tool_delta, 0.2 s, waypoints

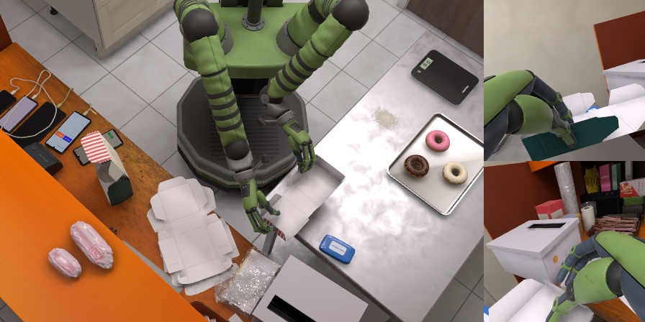R 207 1649 689, 66 68 -34, -33 -14 -93, 45, tips 15 11 146, 23 71 144, 6 70 143. L 302 1647 871, 20 77 -60, -66 56 50, 0, tips 15 -36 146, 23 -49 144, 6 -48 144. Camera 1765, 6 88 47, 100 -7 0

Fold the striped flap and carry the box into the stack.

R516506471497500484497t500503500i500497500m500498500 L500500500t501488499i498507497m500505497
